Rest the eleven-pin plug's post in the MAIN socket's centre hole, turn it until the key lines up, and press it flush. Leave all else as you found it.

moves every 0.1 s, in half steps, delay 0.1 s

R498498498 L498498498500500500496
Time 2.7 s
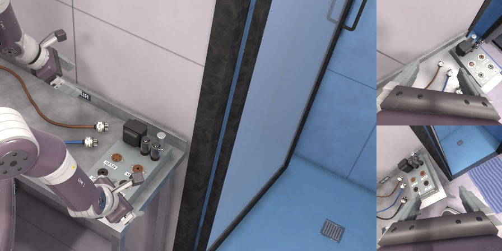C546 R490760433530576557568525431094e445655380 L446753528561575527531510405094e405646484

L499512492500502498500
L499534482499504496492
R500500498 L500558474497508493500
L503576468497512493491
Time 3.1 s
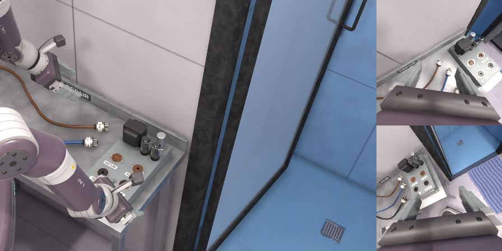C546 R490760433530576557568525431094e445655380 L446760525563573524528508404082e405651490

L505588466497512491500
L507592467498514489490
L511592469496516489500
L517592472496516489493
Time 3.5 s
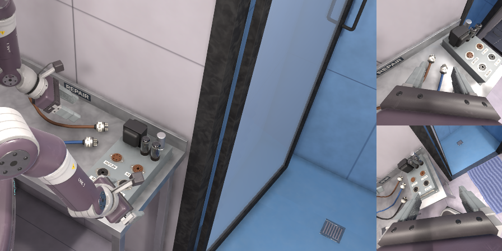C546 R490760433530576557568525431094e445655380 L448779518571569515518503402063e406670506

L520580479496516489500
L520562487498514489500
L515538494499508494500
L507514497
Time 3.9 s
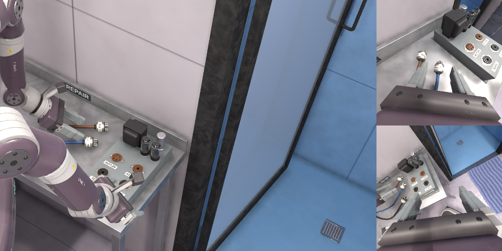C546 R490760433530576557568525431094e445655380 L452793516576564507509500400056e408686514

hold
L498498498500500500500
hold
hold
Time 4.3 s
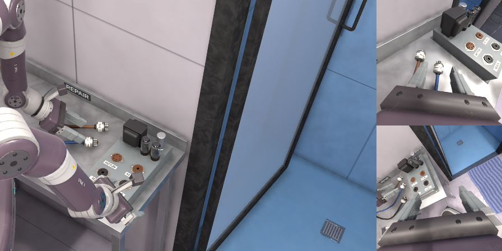C546 R490760433530576557568525431094e445655380 L452794515576564507509500400056e408687514

hold
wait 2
L499496496
hold
hold
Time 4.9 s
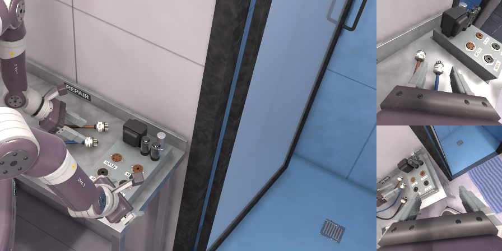C546 R490760433530576557568525431094e445655380 L452794515576564507509500400056e408687514

L500500498502500500490
L505510495508500501500
L513522494512500500500
L521536495514498500500
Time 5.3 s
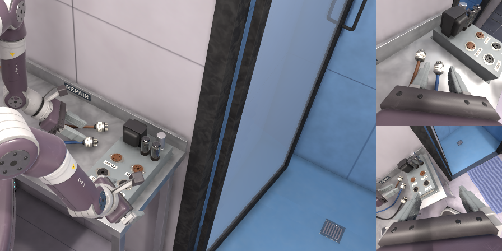C546 R490760433530576557568525431094e445655380 L453795515576564509509503400046e410689514

L523542498512498502500
L518538499508500501500
Re502500500 L512526500e506528464
L504514499
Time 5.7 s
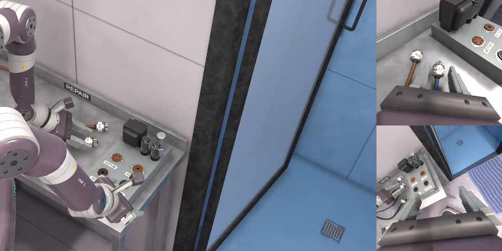C546 R490760433530576557568525431094e445655380 L457804515576564513509510401046e414698510

L500502498
hold
L500498500500498500460
L500498498500500500460
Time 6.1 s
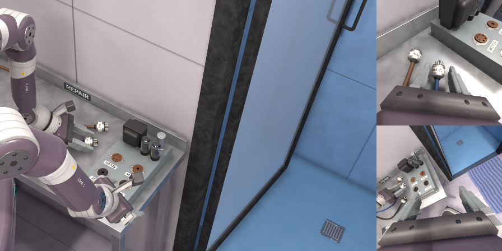C546 R490760433530576557568525431094e445655380 L458805515576564514509510401044e414698509

L498498498500500500469
L498498498
hold
hold
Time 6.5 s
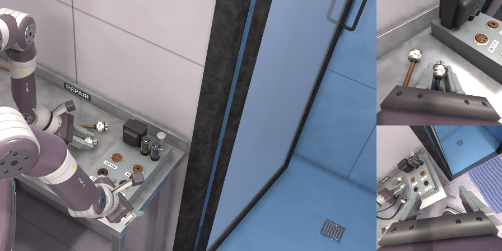C546 R490760433530576557568525431094e445655380 L458805515576564514510510401031e414698509

L500484498503504509500
L501470496505508519500
L501458492506512527500
L502454486507516532500
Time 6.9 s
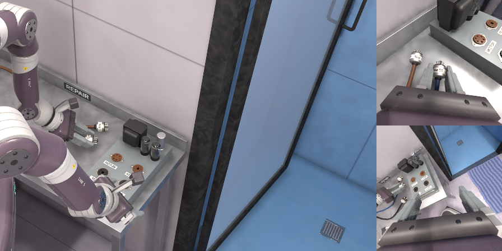C546 R490760433530576557568525431094e445655380 L458800515569572512503514401031e417689505

L504452485509518534500
L507454481511518534500
L508458477511518534500
L510462473511520532500
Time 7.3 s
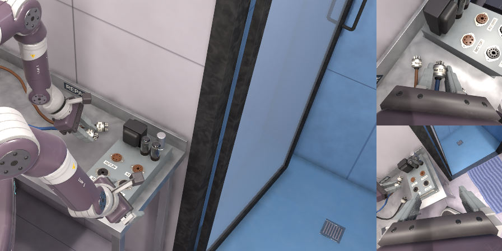C546 R490760433530576557568525431094e445655380 L459791511551585511487520403031e422673494

L511466469509520532500
L511470467509520532500
L512474465511520534500
L514476464511520534500
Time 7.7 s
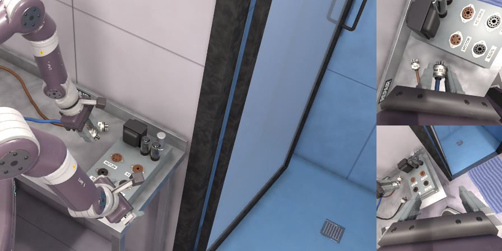C546 R490760433530576557568525431094e445655380 L462785505532594512468522408031e427664483

L514480460511520534500
L514484460511520534500
L514488460511518534500
L513490459511518534500
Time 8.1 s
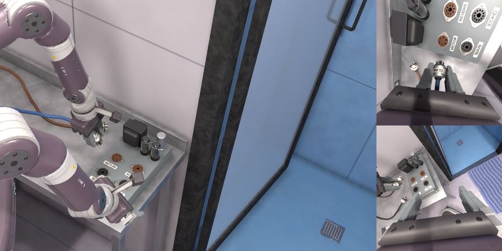C546 R490760433530576557568525431094e445655380 L465782496507598518449519416031e435661474

L513494459511516534500
L513498459511514534500
L514500460513512534500
L512502461515512535500
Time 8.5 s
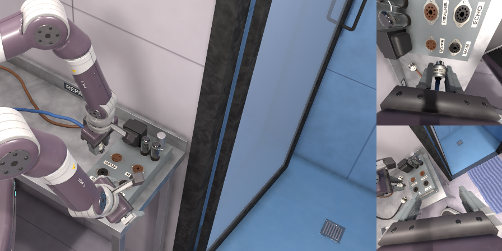C546 R490760433530576557568525431094e445655380 L468782489488596526438513422031e446663467

L512504463515508535500
L512506465515506535500
L511510467515502535500
L509512471517498533500
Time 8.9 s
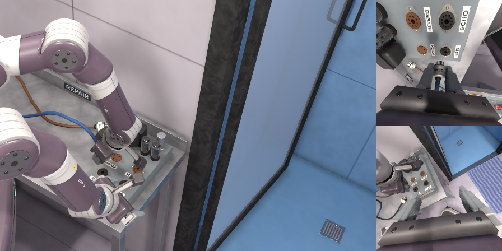C546 R490760432530576557568525431094e445655380 L470783482466586537433505426031e457671458

L505512479514496529500
L504510486511496522500
hold
L498500498
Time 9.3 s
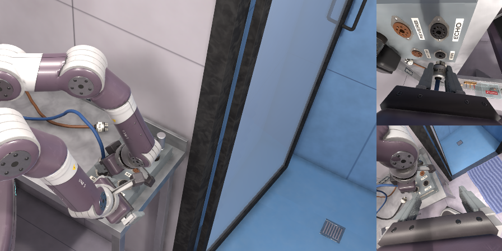C546 R490760432530576557568525431094e445655380 L471785479452577542434500425031e465681454

hold
hold
L498498500502500502500
hold
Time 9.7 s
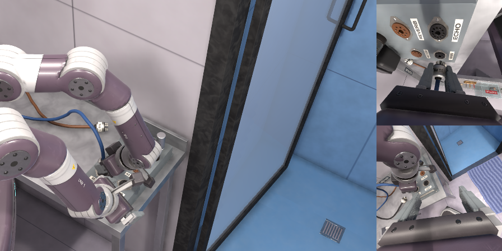C546 R490760432530576557568525431094e445655380 L471785479451576542434500425031e465681454

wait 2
L498498500
hold
L498500502
hold
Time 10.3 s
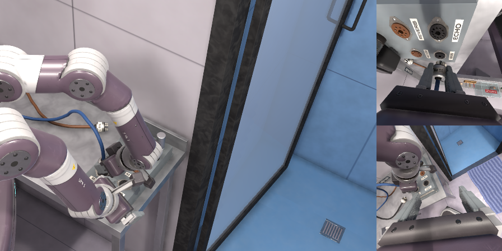C546 R490760432530576557568525431094e445655380 L471786479451576542434500425031e465681454

hold
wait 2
L495506503500502500500
L493516509
L493518507
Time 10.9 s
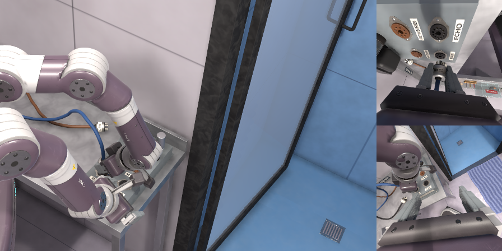C546 R490760432530576557568525431094e445655380 L471787480451576543434500425031e465682455

L496512501
L498508500
L498506500
L498504500
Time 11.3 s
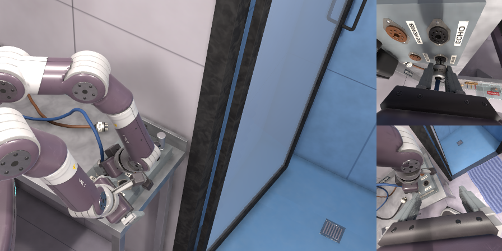C546 R490760433530576557568525431094e445655380 L470790480451576543434500425031e466684455

hold
L498500500
hold
hold
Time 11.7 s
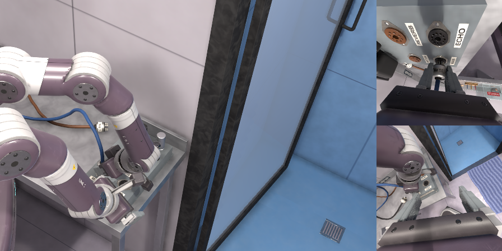C546 R490760433530576557568525431094e445655380 L470790480452576543434500425031e466684455

L498498500502492500500
L498498500500482500500
L498500500500474500500
L498498500500470500500
L498498500500470498500
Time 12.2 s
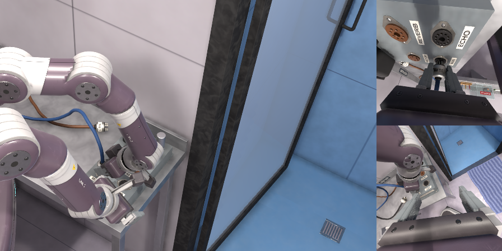C546 R490760432530576557568525431094e445655380 L470790480446576536445500417031e467686458

L498500502500470498500
L500498500500474500500
L500500500500480500500
L498500500502488500500
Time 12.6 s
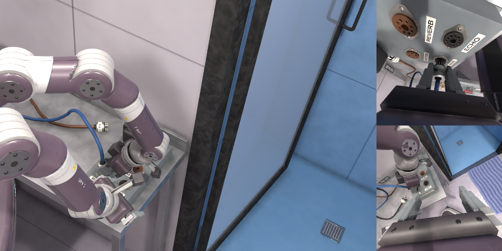C546 R490760432530576557568525431094e445655380 L470790480440576523463499407031e468688463

L498502500
L498506502
L498508502
L498512502
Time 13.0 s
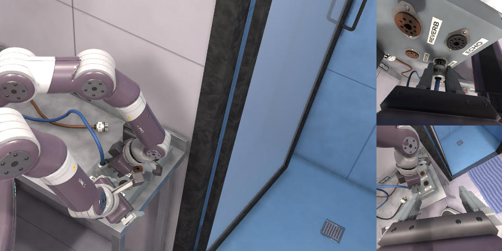C546 R490760432530576557568525431094e445655380 L470791480439576522467500406031e468689463

L498514502500500498500
hold
hold
L498504502
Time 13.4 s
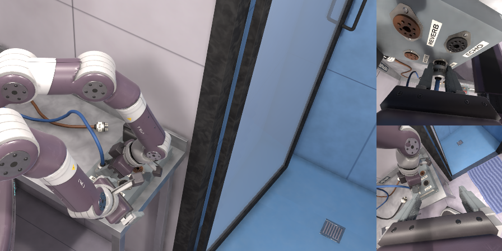C546 R490760432530576557568525431094e445655380 L470792480439576522467500406031e469690463

L500500502500500498510
L500498502500500498509
hold
hold
L496494497
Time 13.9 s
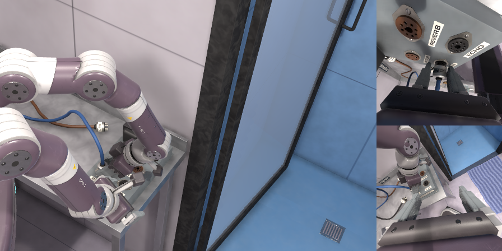C546 R490760433530576557568525431094e445655380 L470792481439576522467500406040e468689463

L490478500
L484462501
L483460503
L486470502
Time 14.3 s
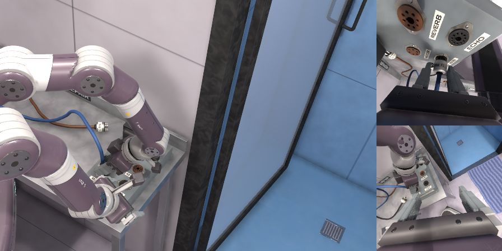C546 R490760433530576557568525431094e445655380 L469787481440577522467501406040e466683463

L492484501
hold
hold
L498498498500500500460
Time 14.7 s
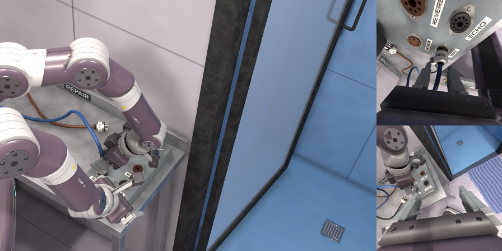C546 R490760433530576557568525431094e445655380 L467784481439577522467500406040e465682463

hold
L498498500
hold
hold
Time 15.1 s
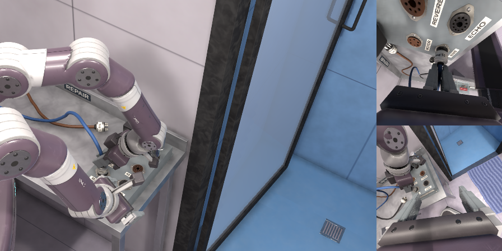C546 R490760433530576557568525431094e445655380 L467784481439577522467500406014e465682463

L498506500
L498512500
L498518500
L498526500
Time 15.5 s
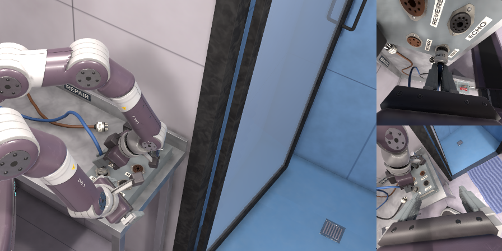C546 R490760432530576557568525431094e445655380 L467785481439576522467500406014e466683463

L498528502
L496528501
L496524501
hold
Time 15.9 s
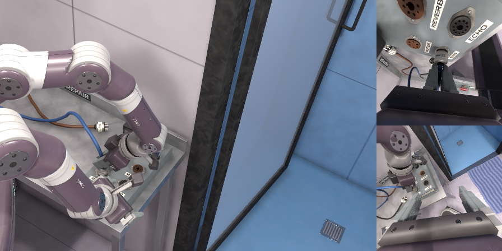C546 R490760432530576557568525431094e445655380 L467786481439576522467501406014e466684464

hold
L496510499
L498496500
L498490500
L500488500
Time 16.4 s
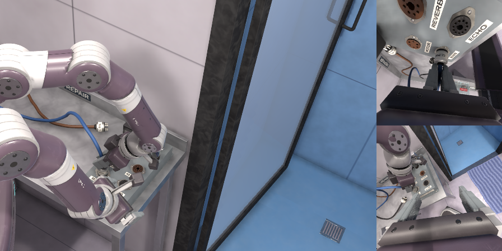C546 R490760433530576557568525431094e445655380 L467786481439576521467500406014e465683463

L500488498
hold
hold
L498490500
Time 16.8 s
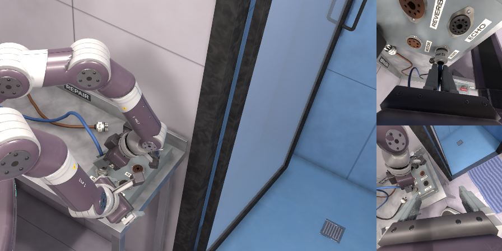C546 R490760433530576557568525431094e445655380 L468785481440577521467500406014e465682463

L498498498500500500500
L498498498
hold
hold
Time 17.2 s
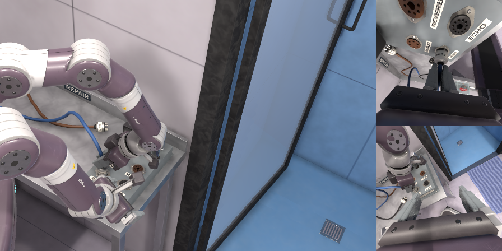C546 R490760433530576557568525431094e445655380 L467786481440577521467500406014e465682464

L498496498500500500515
hold
hold
hold
L500498500500500500510
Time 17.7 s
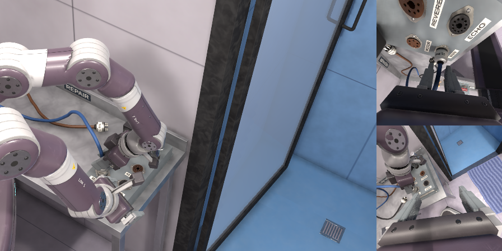C546 R490760432530576557568525431094e445655380 L467785481440577521467500406029e465682463

L509486497502504500500
L522470491502508500514
L533456485500510500500
L540446480500510500512
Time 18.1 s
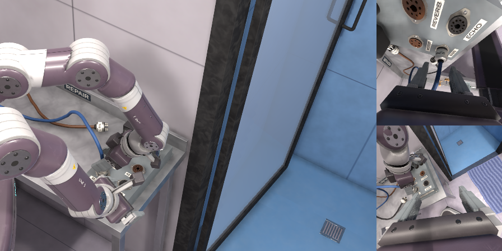C546 R490760433530576557568525431094e445655380 L471781480440576524463500407053e465680461

L542442476500512500500
L540440476500512502506
L532448479500510502500
L523460483500506500500
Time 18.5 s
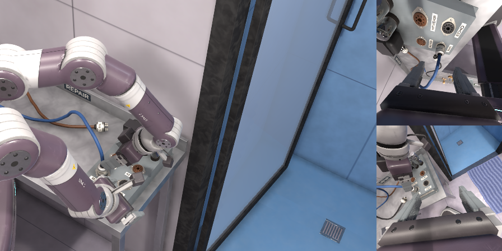C546 R490760432530576557568525431094e445655380 L480769475442577529456500410071e464675456

L511478492
hold
L498498500
hold
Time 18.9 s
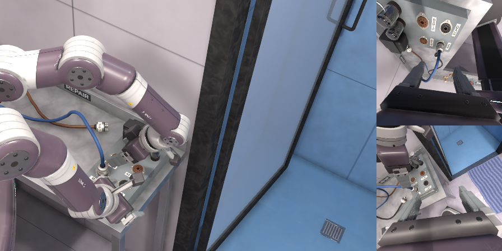C546 R490760432530576557568525431094e445655380 L482766474443577530454500411071e464674455

hold
hold
hold
hold
